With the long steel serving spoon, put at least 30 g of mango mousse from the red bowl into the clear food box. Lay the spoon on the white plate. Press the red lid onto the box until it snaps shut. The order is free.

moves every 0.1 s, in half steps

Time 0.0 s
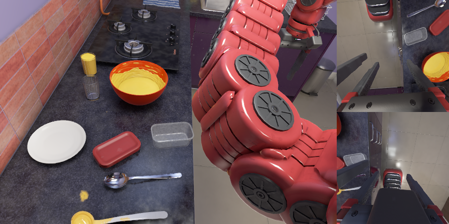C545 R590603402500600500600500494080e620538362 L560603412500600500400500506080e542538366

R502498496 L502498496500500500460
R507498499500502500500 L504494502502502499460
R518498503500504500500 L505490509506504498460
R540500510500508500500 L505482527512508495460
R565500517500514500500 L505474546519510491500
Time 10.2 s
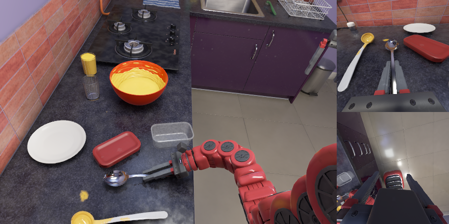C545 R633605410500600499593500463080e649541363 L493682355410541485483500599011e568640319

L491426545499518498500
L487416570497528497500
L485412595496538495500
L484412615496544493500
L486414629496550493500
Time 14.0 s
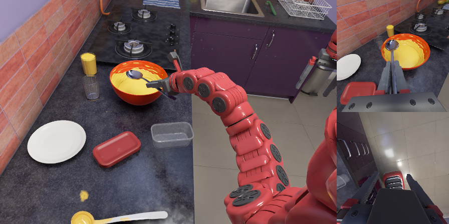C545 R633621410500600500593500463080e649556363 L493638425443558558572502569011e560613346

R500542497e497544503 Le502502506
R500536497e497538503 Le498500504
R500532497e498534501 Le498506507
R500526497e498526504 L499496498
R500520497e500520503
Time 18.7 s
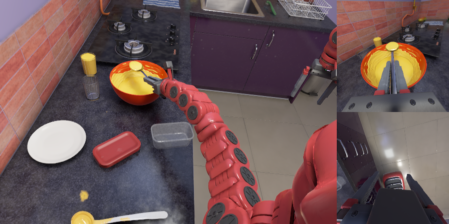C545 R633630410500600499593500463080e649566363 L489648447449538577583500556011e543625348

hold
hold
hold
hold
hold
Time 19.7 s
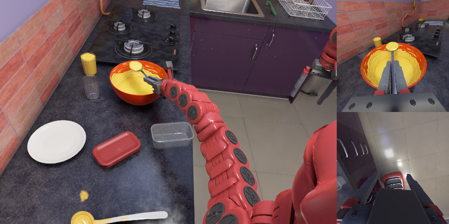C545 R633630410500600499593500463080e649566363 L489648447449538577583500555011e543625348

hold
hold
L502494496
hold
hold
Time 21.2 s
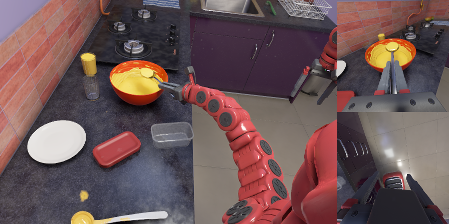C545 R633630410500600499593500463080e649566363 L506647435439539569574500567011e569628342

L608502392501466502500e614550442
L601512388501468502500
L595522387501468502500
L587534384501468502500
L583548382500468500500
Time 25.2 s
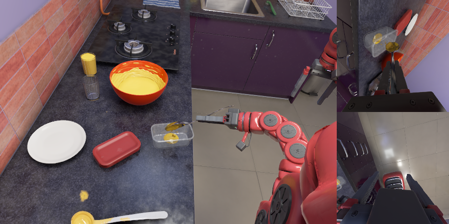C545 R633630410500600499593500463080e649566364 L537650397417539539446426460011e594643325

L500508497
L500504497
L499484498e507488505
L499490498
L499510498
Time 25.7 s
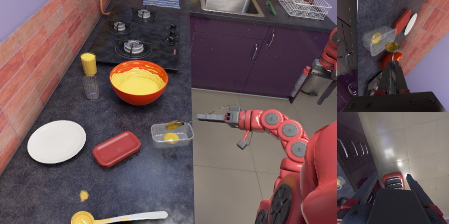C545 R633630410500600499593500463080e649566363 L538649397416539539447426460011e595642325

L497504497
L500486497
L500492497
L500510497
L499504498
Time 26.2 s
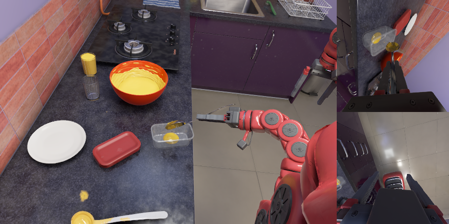C545 R633630410500600499593500463080e649566363 L538649397416539539447426460011e595642325

L499484498
L499490498
L500514497
L499526496
L497520497
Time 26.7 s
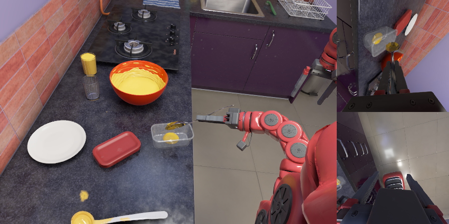C545 R634630410500600499593500463080e649566363 L538651397416539539447426460011e594643324

hold
hold
hold
hold
L504504505475510511500
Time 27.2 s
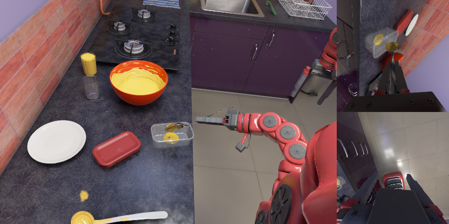C545 R633630410500600499593500463080e649566363 L537652397416539539447426460011e594644324

L511512509449524524500
L515522514417538538500
L519530513393550548500
L518534508377558554500e510500502
L516536500370562558500e512500495
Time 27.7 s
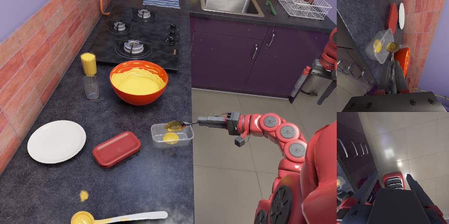C545 R633630410500600499593500463080e649566363 L540657399416539538464408515011e595644326

L511534485366562559500
L508530472367562561500
L501524462367562561500
L496520453369562559500
L492512454383554555500
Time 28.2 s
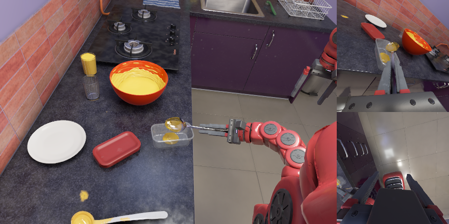C545 R634630410500600499593500463080e649566363 L542663395416540538517453587011e597645320

L488506460404544545500
L490500474436528530500
hold
hold
L500498497
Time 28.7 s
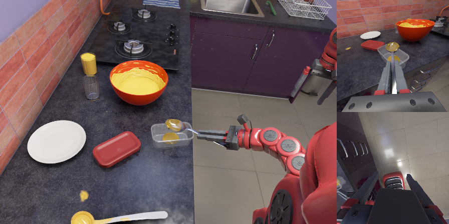C545 R633630410500600499593500463080e649566364 L540664390416539537540499592011e597646315

L500498497498502501500
hold
hold
hold
hold
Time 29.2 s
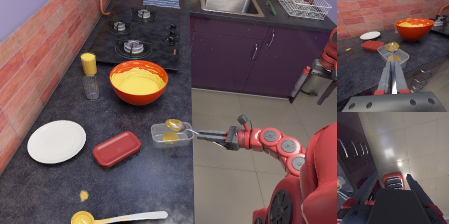C545 R634630410500600499593500463080e649566364 L540664390416539538541500591011e598646315

hold
hold
hold
L495492507500502500500
L489482518499506498500
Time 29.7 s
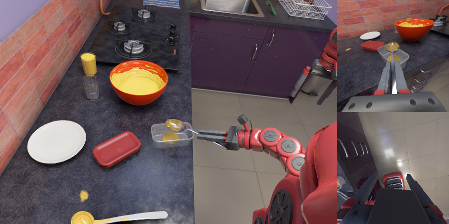C545 R634630410500600499593500463080e649566364 L540664390416539538541500591011e597646315

L477468541496512495500
L465454560493516492500
L452438579492522491500e480438565
L443426593491526489500
L434420601491528487500
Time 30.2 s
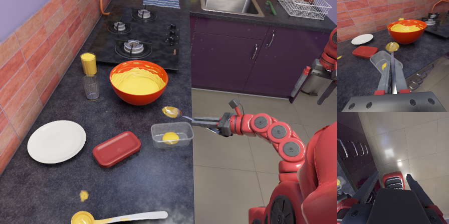C545 R633630410500600499593500463080e649566364 L534656402423546544551502586011e595637324

L425416600491530487500
Re497498505 L417424599491532487500e420426597
Re498496504 L409432596490534485500e400440598
L400444595490534485500
L395456589490536485500
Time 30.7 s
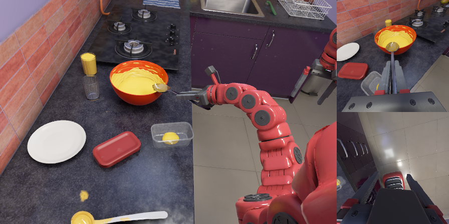C545 R634630410500600499593500463080e649566363 L519643421438557554567503574011e581623342

L401470576490532485500
L411480559491528487500
L423488549489526488500e371454541
L430498545487522485500e363454538
L435514544480520480500e347458541
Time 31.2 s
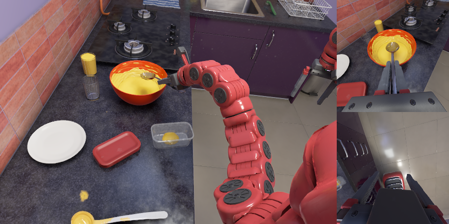C545 R633630410500600500593500463080e649566363 L502640434453566559579502561011e556614353

L445538540473516476500
L457562535466510474500
R500498497 L464576526463504474500
L469586516465500475500
L471580512472498480500
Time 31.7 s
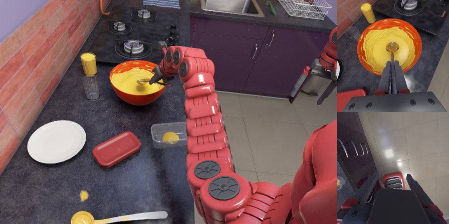C545 R633630410500600500593500463080e649566363 L494651443468583547584502554011e527604363

L471570515
L470552521498496494500e454456535
L473538524511496504500e473472515
L474520525523498511500e485500492
R500498497 L478502527533500519500
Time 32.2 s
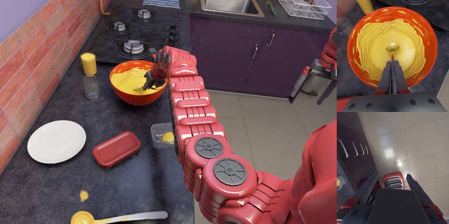C545 R633630410500600499593500463080e649566363 L488662448470585544583501556011e517596368

L483484526540500524500
L489472523542500527500
L493460519543500528500
R502498496 L498452515545502527500e556598451
L501448504545500527500e578606453
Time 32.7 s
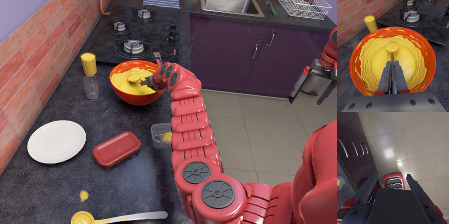C545 R633630410500600499593500463080e649566363 L486658453458564564583500555011e521609359

L505450488542500527500e595606454
L509452474539498527500e609598452
R503498497 L511460461537496526500e611590456
L514468461531496523500e596574464
L514476464524496519500
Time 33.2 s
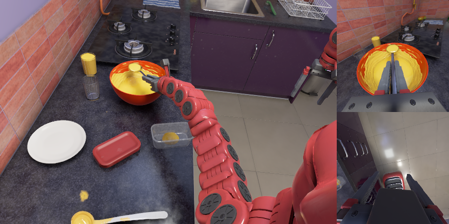C545 R633630410500600499593500463080e649566363 L488649450450538578584499555011e540627350

R500498497 L510484472515498514500
hold
hold
hold
hold
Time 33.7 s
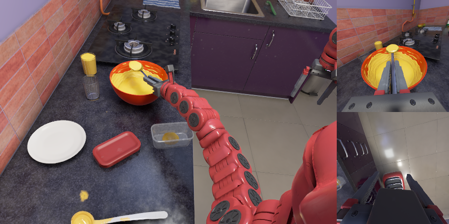C545 R633630410500600499593500463080e649566363 L489647447447530579583500556011e546631347

hold
hold
hold
hold
hold
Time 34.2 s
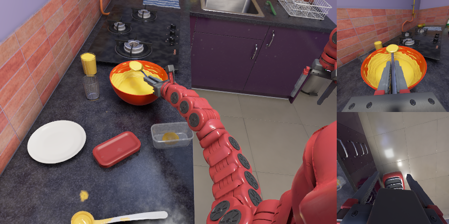C545 R633630410500600499593500463080e649566363 L489647447447530579583500556011e546631347

hold
hold
hold
hold
hold
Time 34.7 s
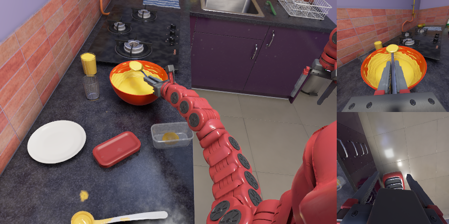C545 R633630410500600499593500463080e649566363 L489647447447530579583500556011e546631347

hold
hold
hold
hold
hold
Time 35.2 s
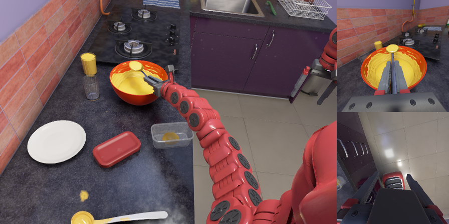C545 R633630410500600499593500463080e649566363 L489647447447530579583500556011e546631347

L502496496
hold
hold
hold
L511494491502498499500
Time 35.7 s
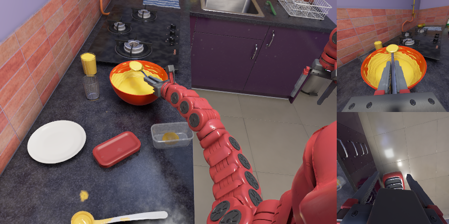C545 R633630410500600499593500463080e649566363 L489647447447530579583500556011e547631347

L522492483502494499500
L547492469500488500500
L568490453500482500500
L589488435500476500500
L603488420500472500500
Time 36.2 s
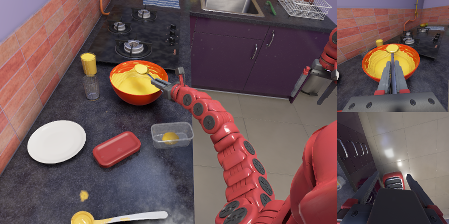C545 R633630410500600499593500463080e649566363 L498647442442531575579500561011e559632345

L610490407501468502500e625538451
L609496397500466500500
L605502392501466502500
L599508389501466502500
L593522384501468502500
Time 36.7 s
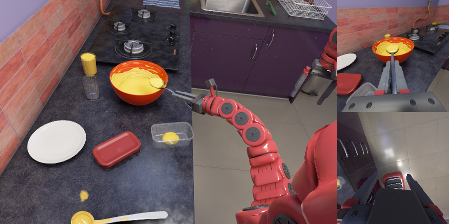C545 R633630410500600499593500463080e649566363 L519648423428532562566500576011e581638334

L586534382501468502500
L580546379500468500500
L573554380500468500500
L564554385500472500500
L554550397500474500500
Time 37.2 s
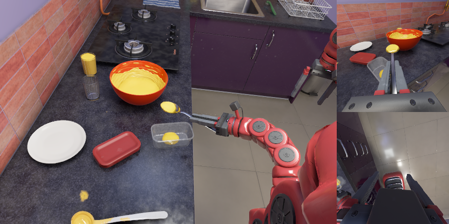C545 R634630410500600499593500463080e649566363 L534657401418532547550500587011e593646320

L539540418500480500500
L527528439500484500500
L515516463
hold
hold
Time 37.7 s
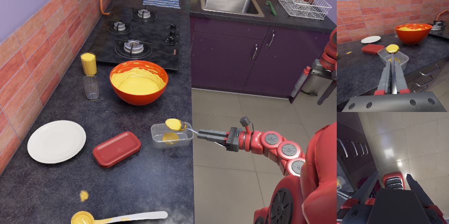C545 R634630410500600499593500463080e649566363 L540663390414532539541500591011e596648314

hold
hold
hold
hold
L499498498
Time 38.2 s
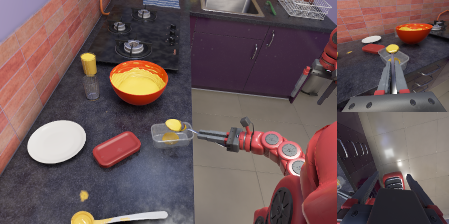C545 R634630410500600499593500463080e649566363 L540663390414532539541500591011e597648314

hold
hold
L500498506523492490500
L503498513548484479500
L504496523580472464500
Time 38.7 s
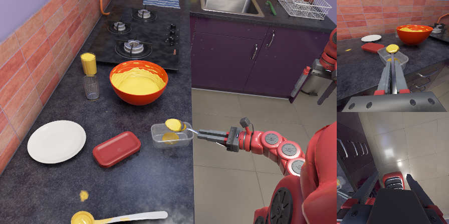C545 R634630410500600499593500463080e649566363 L540663390414532539539495592011e596649315

L507492529602462453500e495496534
L505488530618456447500e496494538
L502480530627454442500e496492538
L499476523631452441500
L495472512633452439500
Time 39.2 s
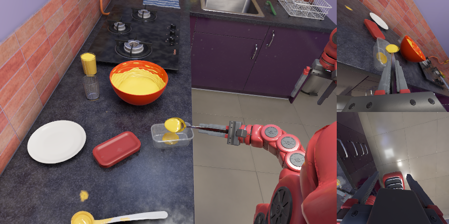C545 R634630410500600499593500463080e649566363 L541661396414532539499422563011e595648321

L492470499631452441500
L489470491628454443500
L488472486618458450500
L488476484601464457500
L489482488567474470500
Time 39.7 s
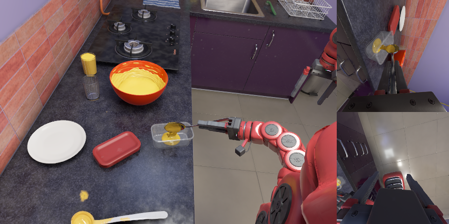C545 R634630410500600499593500463080e649566363 L539656396414532540461409489011e593649321

L495486491
L496472495
L497460497
L499480498503498500500
L500506497
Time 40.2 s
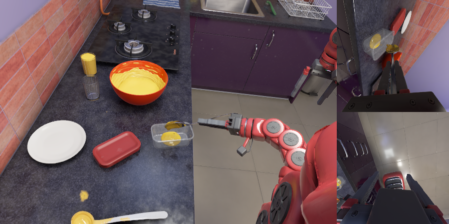C545 R634630410500600499593500463080e649566363 L539652395414532540454418466011e594647321

L500504497e503500500
L497484497
L497492497
L499512498
L500504497
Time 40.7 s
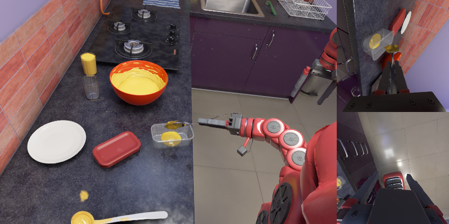C545 R634630410500600499593500463080e649566363 L539652395414532539454418466011e594647321

L499484498
L499490498
L500510497
L500504497
L500486497
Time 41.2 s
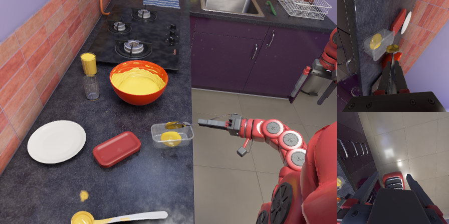C545 R634630410500600499593500463080e649566363 L539653395414532539454418466011e594648321

L499492498
L499514498
L499524498
L497520497
hold
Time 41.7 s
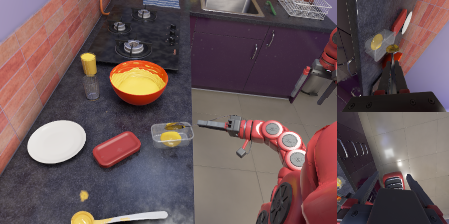C545 R634630410500600499593500463080e649566363 L539654395414532539454418466011e593648321

hold
hold
hold
L504502505477510510500
L507508508450520522500
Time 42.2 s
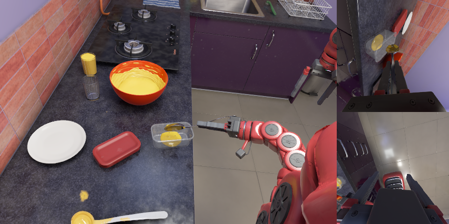C545 R634630410500600499593500463080e649566363 L539655395414532539455417468011e593649321

L511516512418530537500e509494508
L512522511396538548500
L512524508380544554500
L510524502373548558500
L505522490369550559500
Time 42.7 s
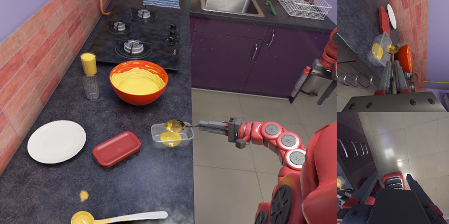C545 R634630410500600499593500463080e649566363 L541659397414532539478406527011e595648322

L503522479369550559500
L498516470369548559500
L494512466373546558500e511498470
L492506467386542552500
L491502471405534543500
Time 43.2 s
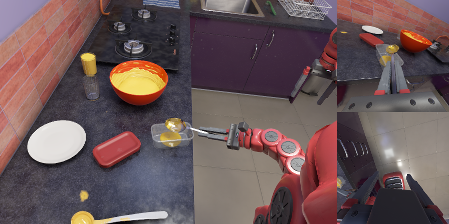C545 R634630410500600499593500463080e649566363 L541663392414532539530469590011e596649316

L493498480436522530500
hold
hold
hold
hold
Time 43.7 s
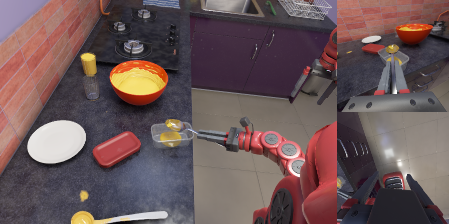C545 R634630410500600499593500463080e649566363 L540663390413532539541500591011e597648314

L500498497
hold
hold
hold
L494492508499504498500
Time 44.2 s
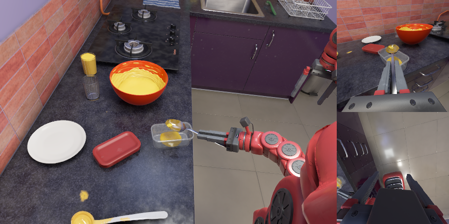C545 R634630410500600499593500463080e649566363 L540663390413532539541500591011e597648314

L487484519499506498500
L476468540496512495500
L466454559495516494500
L452438579492522491500
L443428593491526489500
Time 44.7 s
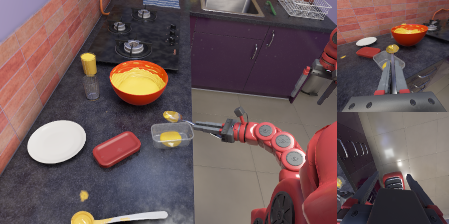C545 R634630410500600499593500463080e649566363 L536658398418536544547501588011e595643319

L434422598489530488500
L425418600489530488500
L417424599491532487500
L410432598490532485500e414426594
L405448592490534485500e395442589
